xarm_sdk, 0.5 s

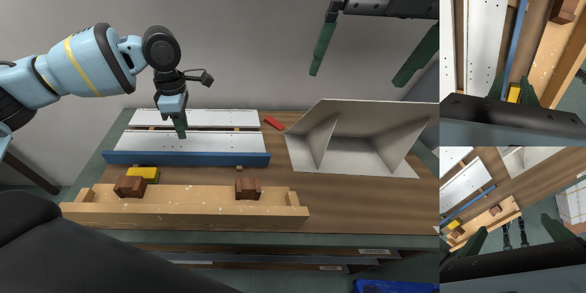R 510 -90 1201, 0 0 -100, 0 -100 0, 110. L 506 241 990, -2 -7 -100, -95 -31 4, 32. Base. Head 18 47. Camera 185 25 1321, 65 22 -73, 32 -95 0
right.set_servo_cartesian([509.9, -90.4, 1200.6, 179.7, -0.1, 0.1])
right.set_gripper_position(850)
left.set_servo_cartesian([505.9, 241.4, 990.2, 177.7, -3.4, -71.8])
left.set_gripper_position(246)
base.move(0.0, 0.0, 0.0)
head.move(18.5, 47.0)

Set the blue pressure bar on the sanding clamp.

right.set_servo_cartesian([509.9, -90.5, 1199.6, 179.7, 0.0, 0.1])
left.set_servo_cartesian([511.1, 241.4, 989.0, 179.9, -0.4, -73.2])
base.move(-0.1, -0.3, 0.0)
